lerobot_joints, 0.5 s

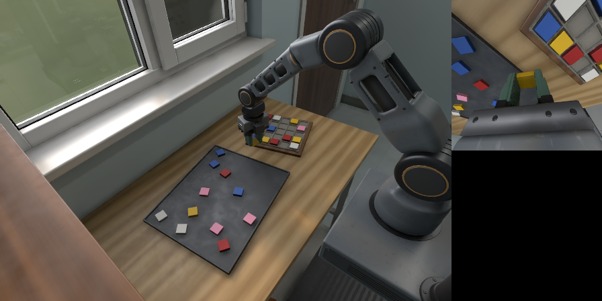R joints 3 40 95 1 45 20, 551 -28 79, 0 1 -100, -41 -91 -1, 29. Torso joints 479. Base. Camera 106 545 689, 54 -51 -67, -75 -66 -9
{"j1.pos": 3.4, "j2.pos": 39.9, "j3.pos": 95.2, "j4.pos": 0.6, "j5.pos": 44.8, "j6.pos": 20.3, "grip.pos": 31, "t1.pos": 478.6, "forward.pos": 0.0, "left.pos": 0.0, "turn_left.pos": 0.0}

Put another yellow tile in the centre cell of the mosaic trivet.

{"j1.pos": 13.4, "j2.pos": 41.4, "j3.pos": 92.9, "j4.pos": 0.3, "j5.pos": 46.2, "j6.pos": -10.5, "grip.pos": 26, "t1.pos": 478.6, "forward.pos": 0.0, "left.pos": 0.0, "turn_left.pos": 0.0}
